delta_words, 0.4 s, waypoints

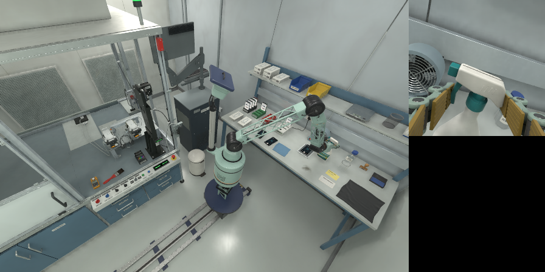R 1260 1227 1141, 83 34 45, 53 -21 -82, 84. Base. Camera 1450, 0 70 71, 100 0 0

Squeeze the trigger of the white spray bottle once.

R right 1 down 1 near 2 tipaway 0 close 17 B500500501
